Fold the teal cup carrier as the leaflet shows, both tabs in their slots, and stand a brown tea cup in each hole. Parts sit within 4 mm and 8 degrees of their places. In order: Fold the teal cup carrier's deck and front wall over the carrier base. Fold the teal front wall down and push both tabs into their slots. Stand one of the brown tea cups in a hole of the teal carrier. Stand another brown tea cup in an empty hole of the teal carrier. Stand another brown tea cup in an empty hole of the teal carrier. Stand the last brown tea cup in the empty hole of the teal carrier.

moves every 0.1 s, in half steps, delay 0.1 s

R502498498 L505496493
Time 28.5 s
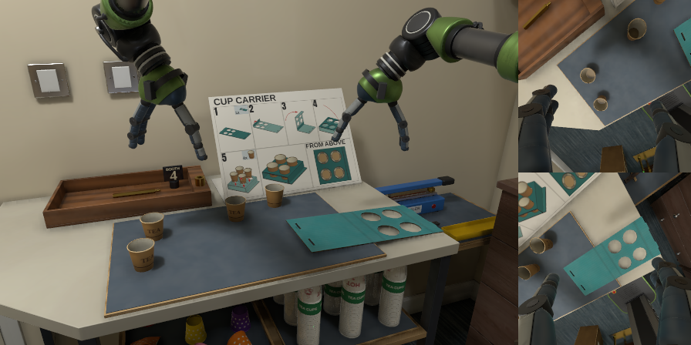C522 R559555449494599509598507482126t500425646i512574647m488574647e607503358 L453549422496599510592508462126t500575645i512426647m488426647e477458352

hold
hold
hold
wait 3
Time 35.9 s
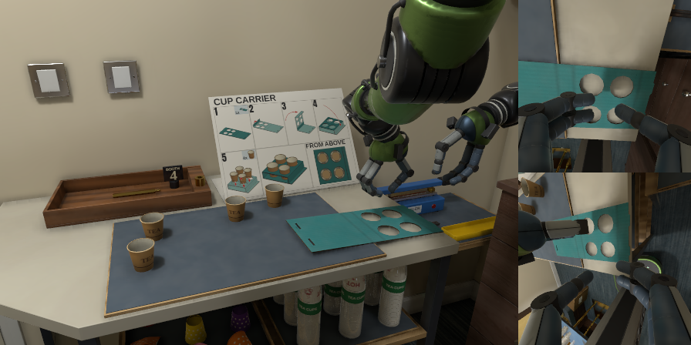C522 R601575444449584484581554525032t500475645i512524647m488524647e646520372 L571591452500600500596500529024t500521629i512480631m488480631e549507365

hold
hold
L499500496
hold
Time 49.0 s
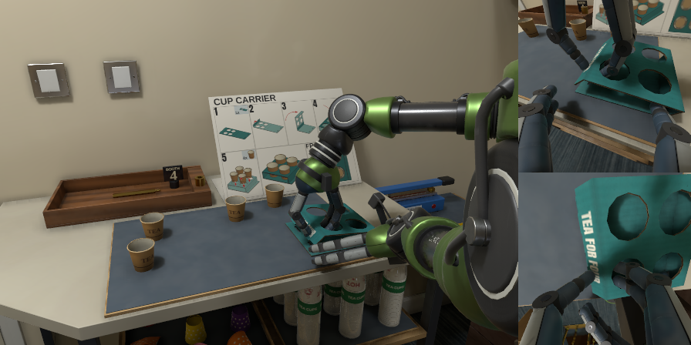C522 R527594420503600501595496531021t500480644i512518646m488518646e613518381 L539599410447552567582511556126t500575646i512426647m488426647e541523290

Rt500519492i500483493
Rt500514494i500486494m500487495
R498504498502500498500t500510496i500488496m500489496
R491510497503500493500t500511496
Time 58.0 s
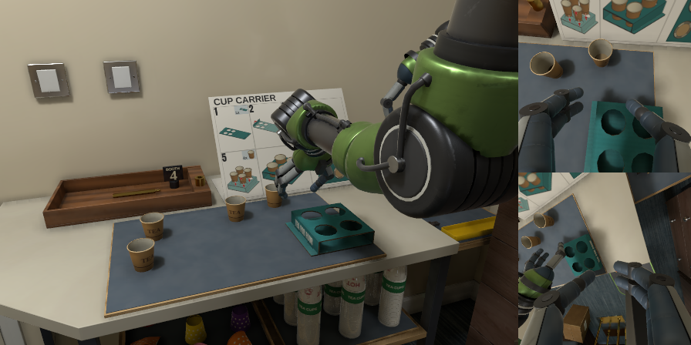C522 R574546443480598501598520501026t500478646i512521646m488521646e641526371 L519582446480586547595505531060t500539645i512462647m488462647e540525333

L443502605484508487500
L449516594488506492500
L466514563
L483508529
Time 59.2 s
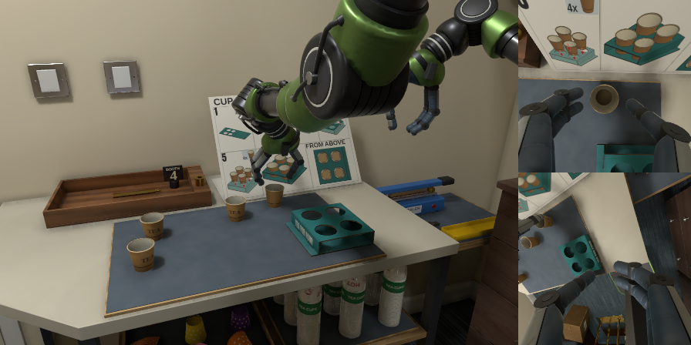C522 R574546443480598500598520501026t500478646i512521646m488521646e641526371 L507584468490592538597500525060t500539645i512462647m488462647e526510365

L500540498t500495500i500505500m500505500
L502526498t500495500i500505500m500505500
L502514498t500495500i500505500m500505500
L502506498t500499500i500501500m500501500
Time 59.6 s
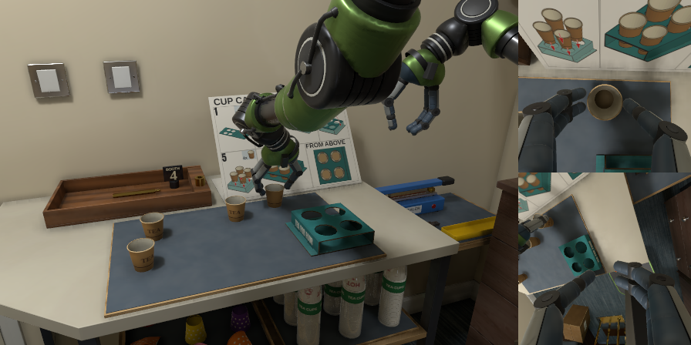C522 R574546443480598500598520501026t500478646i512521646m488521646e641526371 L507591469490592538597500525050t500534645i512467647m488467647e525508368

Lt500495499i500504499m500504499
L502494498t500498500i500503500m500503500
L503482495t500496499i500503499m500503499
L512452490500502500500t500493499i500506499m500505499
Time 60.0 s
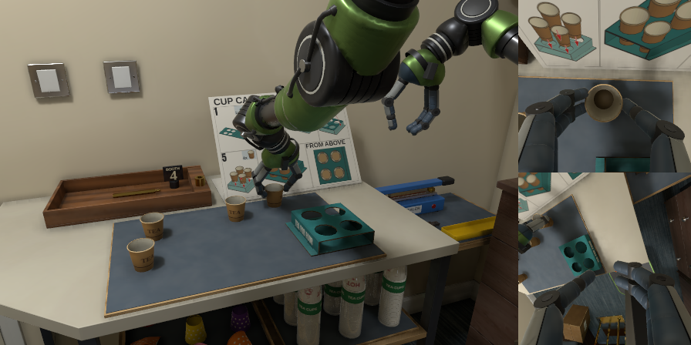C522 R574546443480598500598520501026t500478646i512521646m488521646e641526371 L507592469490592538597500525043t500530645i512470646m488470646e525507369

L527426477500504500500t500491498i500507499m500506499
L552426459500508500500t500493498
L575448439500512500500t500493499i500507499
L593472428500516498500t500496499i500505499m500504499
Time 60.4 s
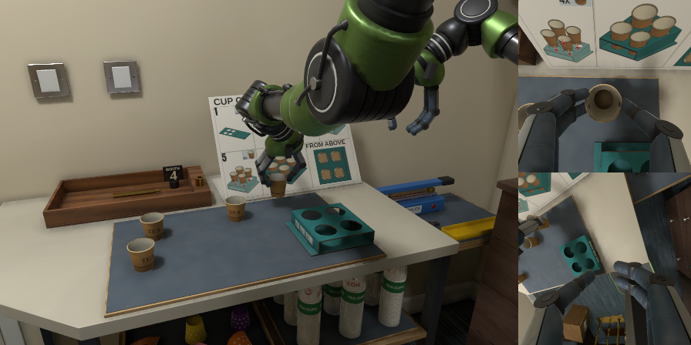C522 R574546443480598500598520501026t500478646i512521646m488521646e641526371 L510583466491592538597500523039t500528645i512471646m488472646e528513361

L599488423498518498500t500497500i500504500m500503500
L602496422498520498500t500499500i500503500m500501500
L600500422498520500500i500502500
L595506427500518500500t500499500
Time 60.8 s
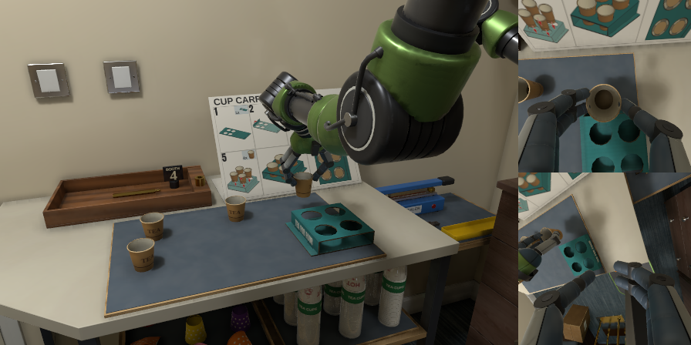C522 R574546443480598500598520501026t500478646i512521646m488521646e641526371 L526580454495592538599500514039t500528645i512472647m488473646e536521348

L584512433500516498500t500500501i500501499m500499500
L559512454500512498500
hold
Lt500500499
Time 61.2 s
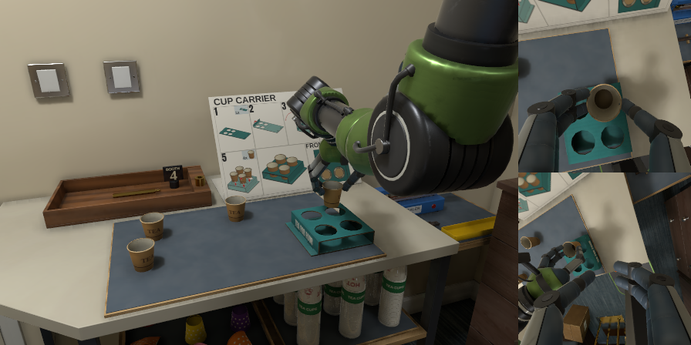C522 R574546443480598500598520501026t500478646i512521646m488521646e640526372 L540581443498592538600500504040t500529646i512472646m488472646e541524336

Li500500501
hold
Lt500499500
L501506496t500498500i500502499m500501500
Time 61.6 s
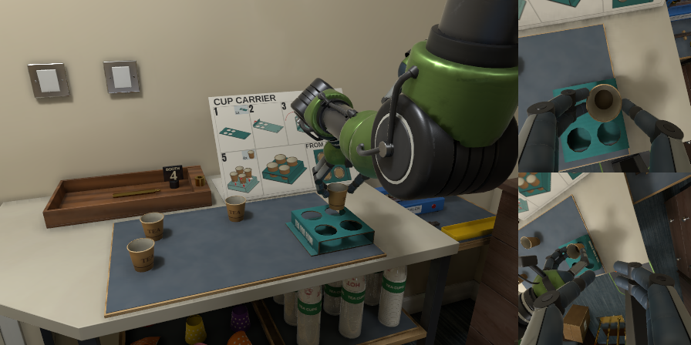C522 R574546443480598500598520501026t500478646i512521646m488521646e640526372 L542582442499592538600500503041t500530645i512471647m488472646e541524336

L501520496498500502500
L503536495t500498500
L504542497497500505500
L504544497t500499500i500501500
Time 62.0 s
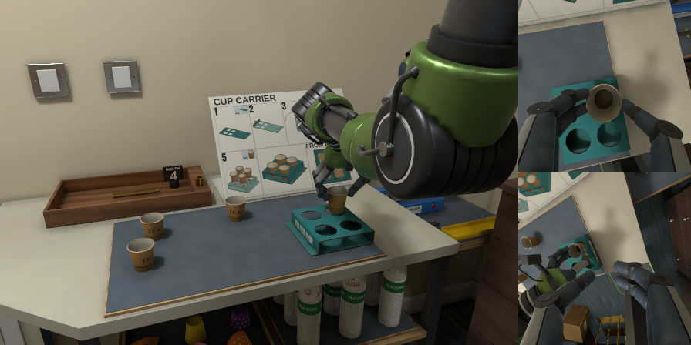C522 R574546443480598501598520501026t500478646i512521646m488521646e640526372 L542585442499593538600500503040t500529645i512471646m488472646e541524336

L502538498
L502528498
Lt500499500i500501500m500500499
L500502498t500502500i500499500m500498500
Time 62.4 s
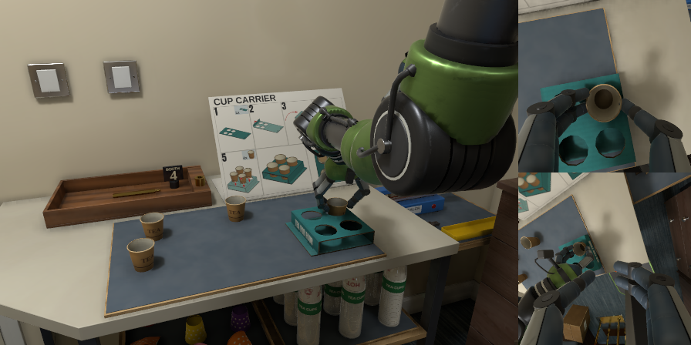C522 R574546443480598500598520501026t500478646i512521646m488521646e640526372 L542591442497593537600502503040t500529645i512471646m488472646e541524337

L500496498t500503500i500497500m500497500
L496472499500498500500t500501500i500499500m500498501
L488432500t500502500i500498500m500497501
L462418502502490500500t500508500i500493500m500492500
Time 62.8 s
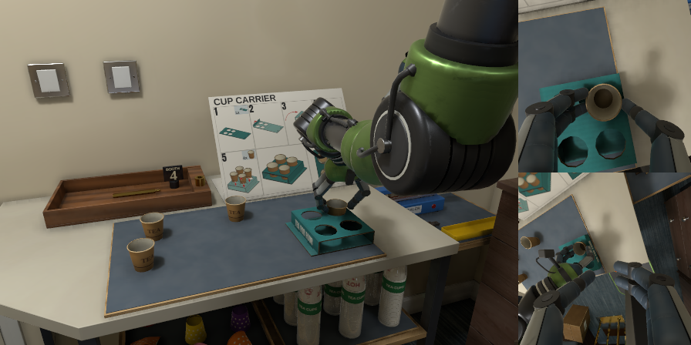C522 R574546443480598500598520501026t500478646i512521646m488521646e640526372 L542591442497593536600502503044t500531645i512469647m488470646e541524337

L424436507502482500500m500493500
L390466510502474500500
L371486516502470500500
L363496517502468500500
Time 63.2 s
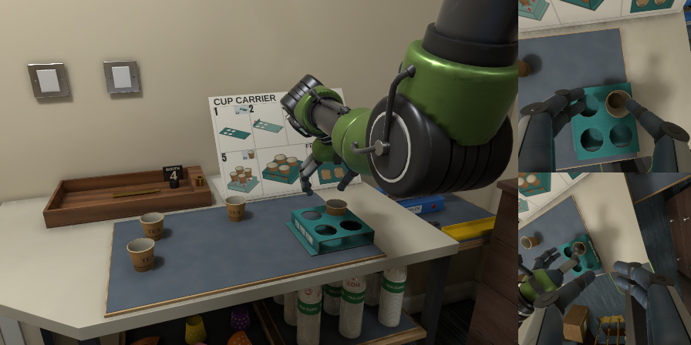C522 R574546443480598500598520501026t500478646i512521646m488521646e640526372 L532580443494593537599502511058t500538645i512463646m488463647e540524337

L361496519504468499500m500499500
L363498517504468501500
L363498515504470501500
L365506515502472502500
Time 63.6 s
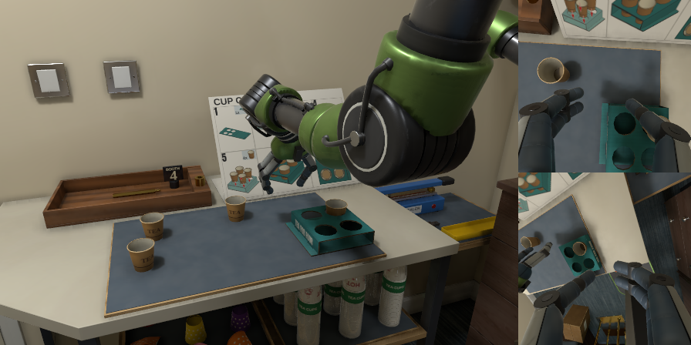C522 R574546443480598500598520501026t500478646i512521646m488521646e640526372 L509580447489592537596500529059t500539645i512463646m488462647e534522342

L367520514502480500500
L393526512500486500500
L432518507
hold
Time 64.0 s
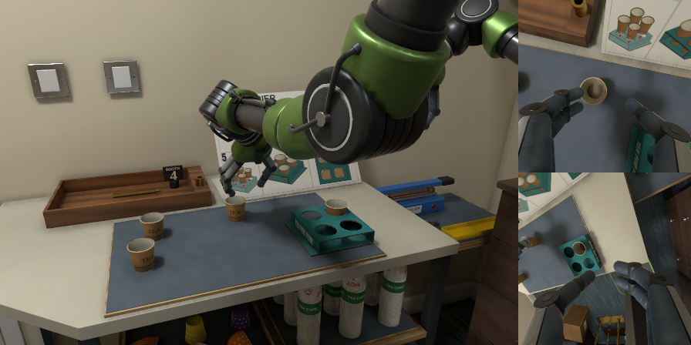C522 R574546443480598501598520501026t500478646i512521646m488521646e641526371 L487582449484592536591500541059t500539645i512463646m488462646e525518349

hold
hold
hold
hold
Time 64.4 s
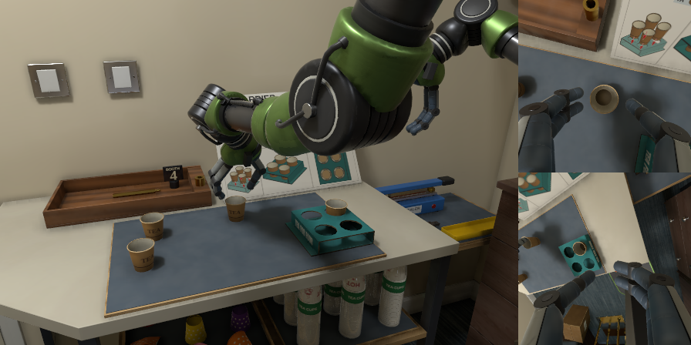C522 R574546443480598501598520501026t500478646i512521646m488521646e641526371 L483584450483592536591500542059t500539645i512463646m488462646e523517351

hold
L500522500t500498500i500502500m500502500
L500542500t500494500i500504500m500504500
L502550500t500495500i500505500m500505500
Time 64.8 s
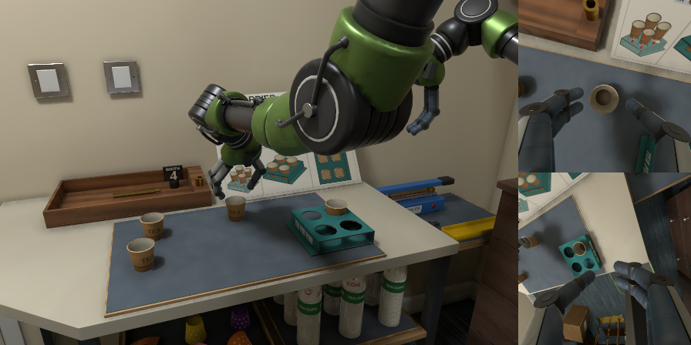C522 R574546443480598500598520501026t500478646i512521646m488521646e641526371 L483584450483592536591500542059t500539645i512463646m488462647e523517351

L502542498t500495500i500505500m500505500
L502526498t500495500i500505500m500505500
L502514498i500504500m500505500
Lt500496499
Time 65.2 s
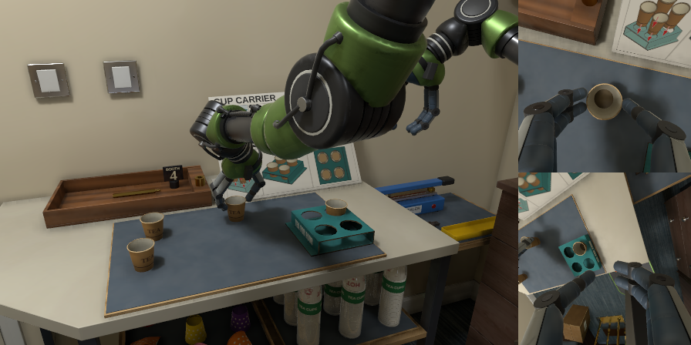C522 R574546443480598500598520501026t500478646i512521646m488521646e641526371 L483592450483592536591500542047t500532646i512468647m488468647e521516353

L502502498t500492498i500506499m500506499
L502496498t500491498i500508499m500506499
L504482497t500493499i500507499
L519448493500506500500
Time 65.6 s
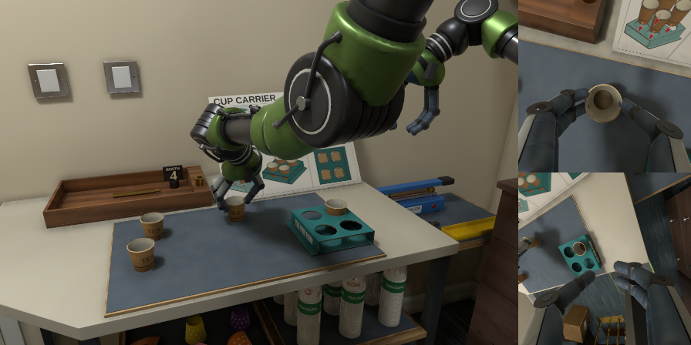C522 R574546443480598501598520501026t500478646i512521646m488521646e641526371 L483593450483592536591500542040t500528645i512471647m488471646e521515353

L538418487500512500500t500496499i500505499m500503499
L560422482500526500500t500498500i500503500m500502500
L573444478500538500500t500499500i500502500m500501500
L581470474500546500500
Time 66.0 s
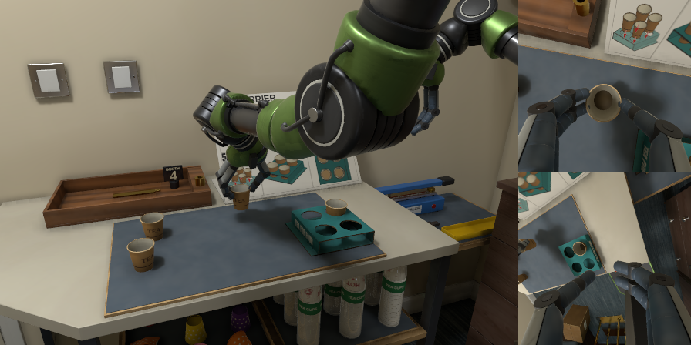C522 R574546443480598500598520501026t500478646i512521646m488521646e641526371 L488583449485592537593500537039t500528645i512471647m488472646e525518349

L585482474500550500500t500499500i500501500m500500499
L583488476498550500500t500500501
L583490476498552498500m500499500
L583490474498552498500
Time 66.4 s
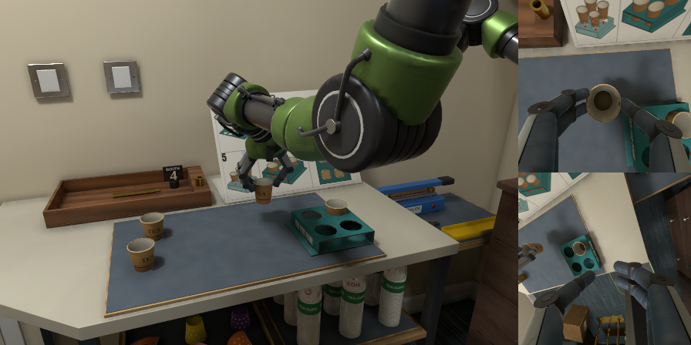C522 R574546443480598500598520501026t500478646i512521646m488521646e640526372 L501579445495592539599501511040t500529645i512471647m488472646e529520346

L583490474498550498500
L585490474498550500500t500500499
L581494476500548500500
L573514478500542498500i500500499
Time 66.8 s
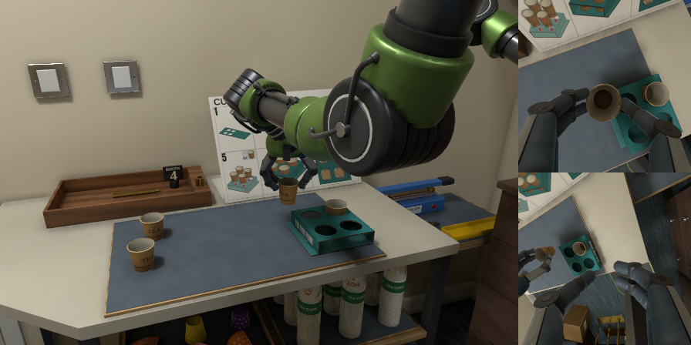C522 R574546443480598500598520501026t500478646i512521646m488521646e641526372 L515577441506592538598501482041t500529646i512471647m488471646e532521345

L560534482500534498500
L538536487t500498500i500501500m500501500
Lt500497500i500503500m500502500
Lt500496500i500504500m500503500
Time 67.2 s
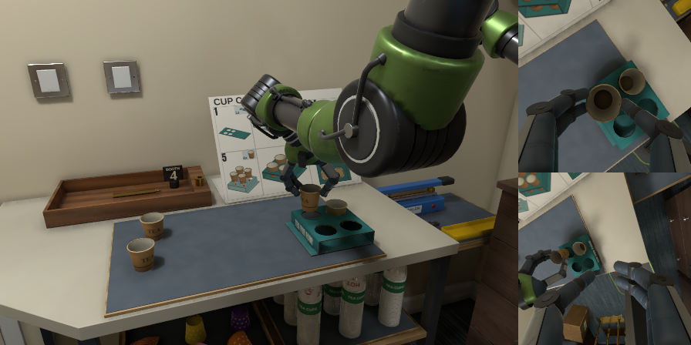C522 R574546443480598500598520501026t500478646i512521646m488521646e641526372 L526581438515592536592500462041t500529645i512471646m488471646e534521345

hold
Li500503500m500502500
L502498498t500498500i500502500m500501500
Lt500499500
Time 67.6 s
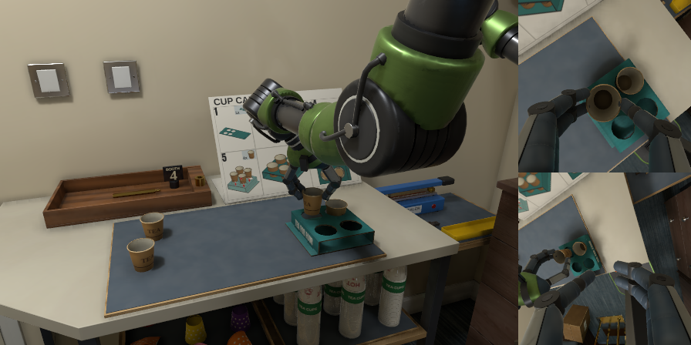C522 R574546443480598500598520501026t500478646i512521646m488521646e640526372 L527582438515592536592500461039t500528646i512472647m488472647e534521345

L502504498i500501500
L502528498m500500499
L502552500t500500499m500499500
L502558500
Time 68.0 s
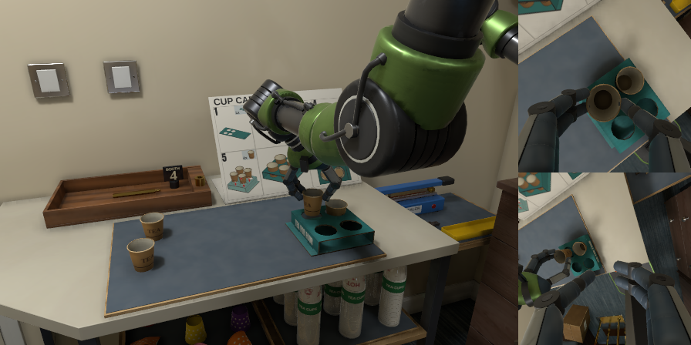C522 R574546443480598500598520501026t500478646i512521646m488521646e641526372 L527583438515592536592500461040t500528646i512471647m488472646e534521345

L500548498
Lt500500501i500501500
Li500499500
L502500498t500502500i500497500m500498500
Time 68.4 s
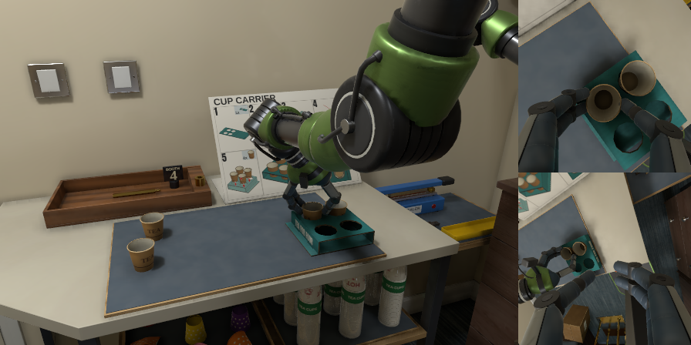C522 R574546443480598500598520501026t500478646i512521646m488521646e640526372 L527591438515592536592500461041t500529645i512471647m488471646e533521346

L502488498t500501500i500499500m500499500
L495454497498498500500t500502500i500498500m500497500
L483420497500494500500t500507500i500494500m500493500
L452424492500480500500t500509500i500492500m500492501
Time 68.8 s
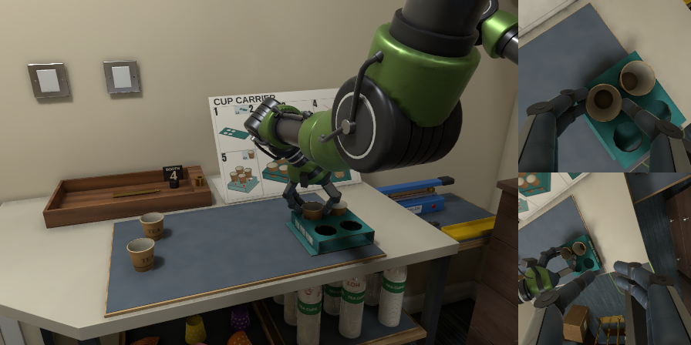C522 R574546443480598500598520501026t500478646i512521646m488521646e640526372 L527590438515592536592500461044t500531646i512469647m488470646e533521346

L423450489500468500500
L400478486500458500500m500497500
L390492486500454500500
L386498487502452500500
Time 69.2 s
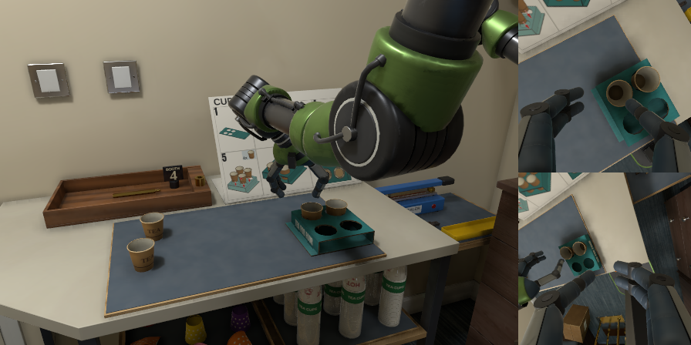C522 R574546443480598500598520501026t500478646i512521646m488521646e641526372 L516580437510592537597500475059t500539646i512462647m488463647e532522343

L388498486502452502500m500499500
L388498486502452502500
L390498486500454502500
L388498486500454502500
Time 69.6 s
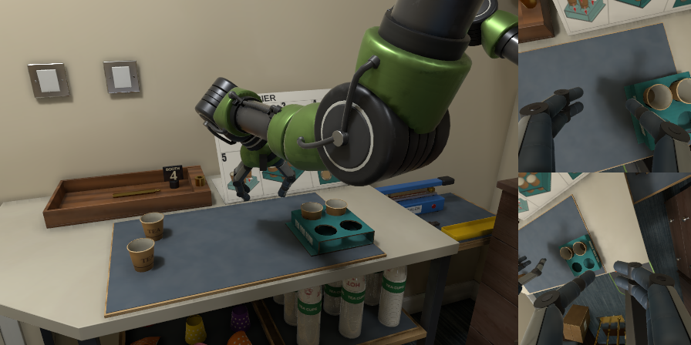C522 R574546443480598500598520501026t500478646i512521646m488521646e640526372 L497580435499592539600500502060t500539646i512462647m488462647e528521341

L388498486500452502500
L388498486500452502500
L388498486502452502500
L389496488502452502500
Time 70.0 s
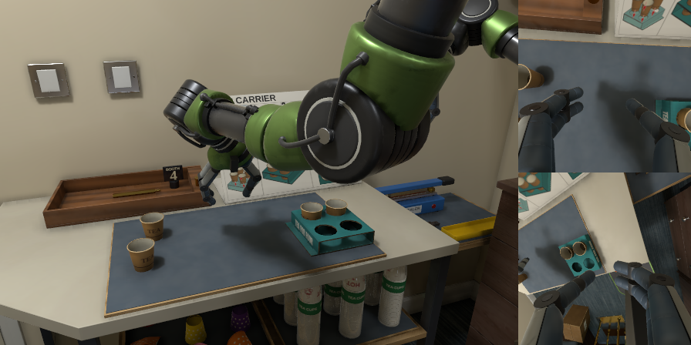C522 R574546443480598500598520501026t500478646i512521646m488521646e641526372 L478580433489592537596500528060t500539646i512462647m488462647e524520341

L389496488502452502500
L388498486500454502500
L386500487500456502500
L382514485500462500500
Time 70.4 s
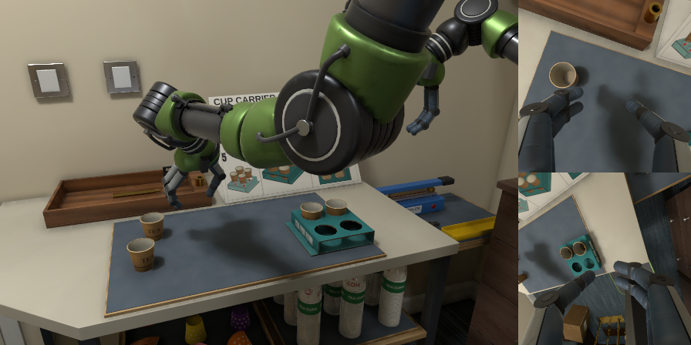C522 R574546443480598501598520501026t500478646i512521646m488521646e641526372 L459580431479592534585500553060t500539646i512462647m488462647e518518343

L386524487500472500500
L417522490500484502500
L456512493
hold
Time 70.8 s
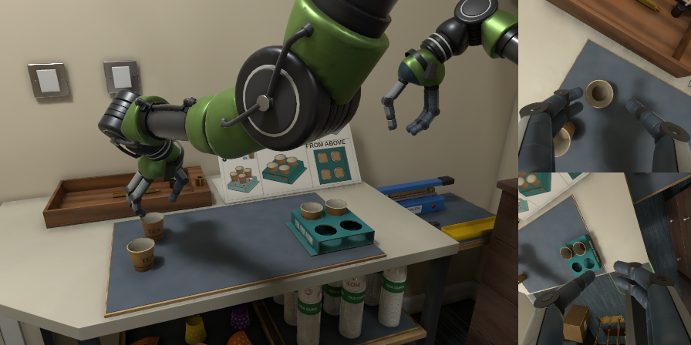C522 R574546443480598501598520501026t500478646i512521646m488521646e641526371 L440583429473592529574500567060t500539646i512462647m488462647e507513347

hold
hold
hold
hold
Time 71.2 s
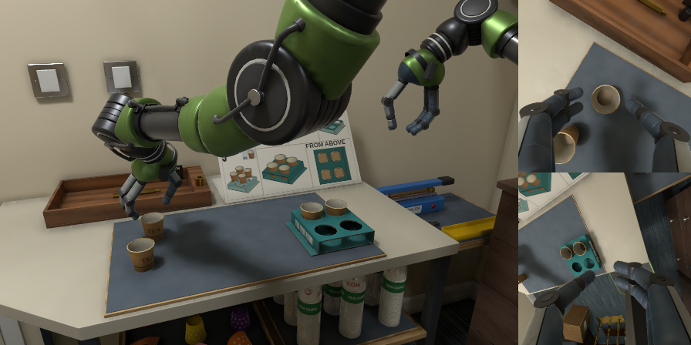C522 R574546443480598501598520501026t500478646i512521646m488521646e641526371 L439584429472592529573500568060t500539646i512462647m488462647e506512347

hold
L502498502
hold
hold
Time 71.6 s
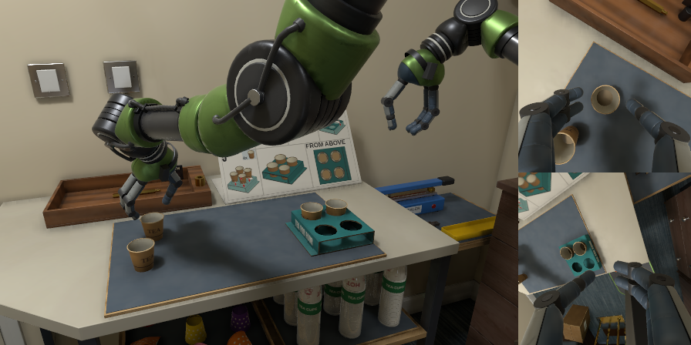C522 R574546443480598500598520501026t500478646i512521646m488521646e641526371 L438584429472592529573501568060t500539646i512462647m488462647e506512347

hold
L504520501i500501500
L504540501t500496499i500503499m500503500
L504548501t500497500i500504500
L502540500t500495500i500505500m500505500
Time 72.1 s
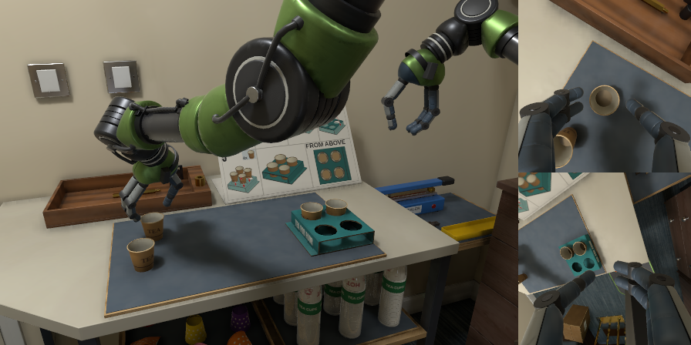C522 R574546443480598501598520501026t500478646i512521646m488521646e641526371 L439586430472592529573500568059t500539646i512463647m488462647e506511348

L502524500t500495500i500505500m500505500
L502512500t500495500i500505500m500505500
L504506497t500498500i500501500m500501500
Lt500495499i500504499m500504499
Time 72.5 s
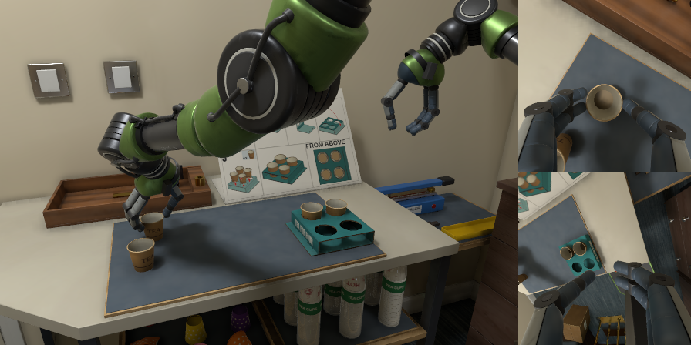C522 R574546443480598501598520501026t500478646i512521646m488521646e641526371 L439592430472592529573501568047t500533646i512468647m488468647e504510350

L502494498t500498500i500503500m500503500
L504482499t500496500m500503500
L518448499t500493498i500506499m500505499
L540422497500504500500t500491497i500508498m500506498
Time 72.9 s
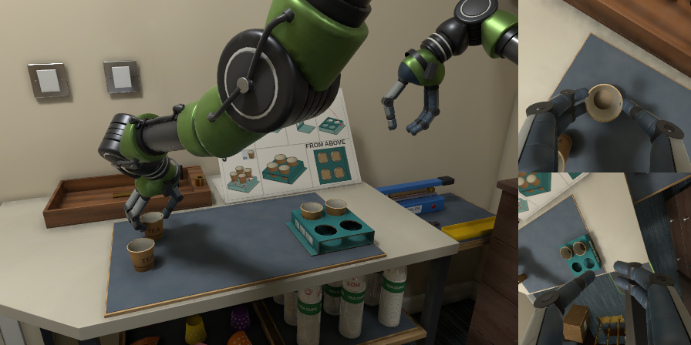C522 R574546443480598501598520501026t500478646i512521646m488521646e641526371 L439592430472592529573501568043t500531646i512470647m488471647e504510350

L572422496500512500500t500494498i500506498m500505499
L602444493500518498500t500495499i500506499
L623470494500524498500
L631484492498526498500t500496500m500503500
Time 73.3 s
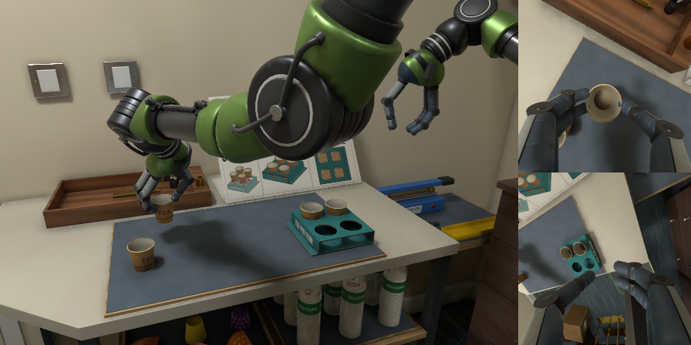C522 R574546443480598500598520501026t500478646i512521646m488521646e641526371 L448581429474592531577500564039t500528644i512471646m488472646e513516344

L633492494498528500500i500504500
L635494494498528498500t500497500i500503500m500502500
L635494494500528498500t500498500i500502500m500501500
L635492494500528498500t500499500m500500499
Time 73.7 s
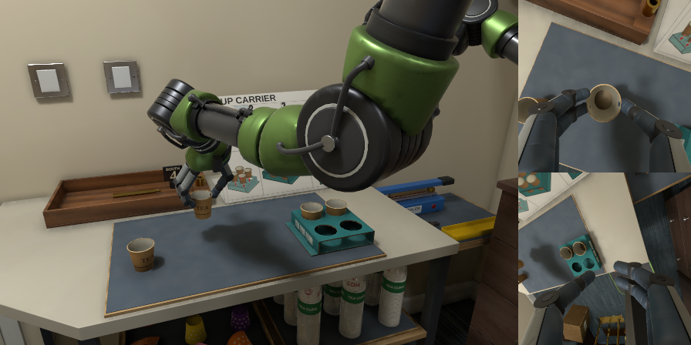C522 R574546443480598500598520501026t500478646i512521646m488521646e640526372 L470579429479592533585501552039t500528645i512472647m488473646e525522337

L632492492500528498500t500499500i500501500m500499500
L632494492500528498500t500501500
L631494492500528498500
L633494494498528498500
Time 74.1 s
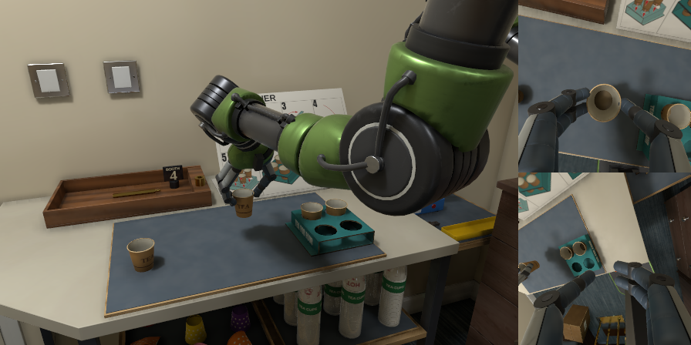C522 R574546443480598500598520501026t500478646i512521646m488521646e640526372 L492578428485592536592501538040t500529645i512471647m488472646e534525331

L631494494498528498500t500499500
L633494494498530498500
L632494492500530498500m500501500
L632492492500528498500
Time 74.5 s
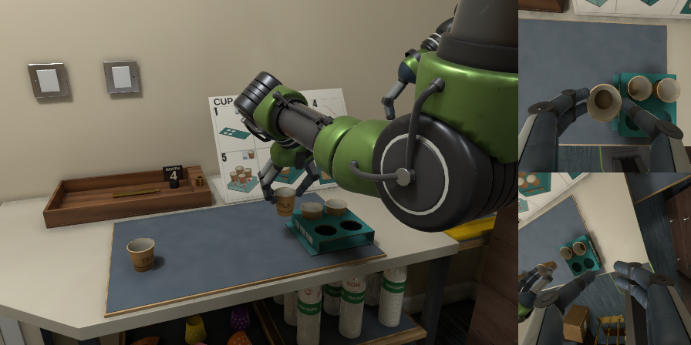C522 R574546443480598500598520501026t500478646i512521646m488521646e640526372 L514577427491593536597501523041t500529645i512472647m488471646e541526325

L632494492500528498500
L627496495500526498500
L608518494500522498500
L582538494500516498500
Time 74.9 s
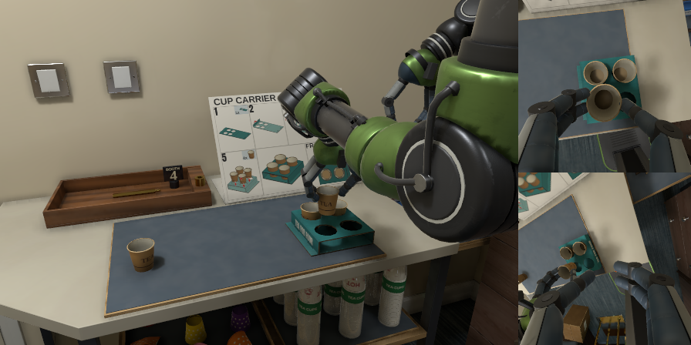C522 R574546443480598500598520501026t500478646i512521646m488521646e640526372 L536576426497593537600501507040t500530645i512472647m488472646e544526321

L550538496500510498500i500501500
hold
Lm500499500
hold
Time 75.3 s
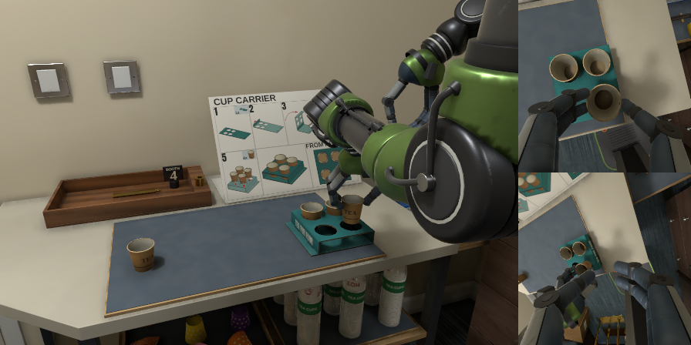C522 R574546443480598500598520501026t500478646i512521646m488521646e640526372 L546581426500593536600500500041t500530645i512471647m488472646e545527320

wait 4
L499500496
hold
hold
L500498498
hold
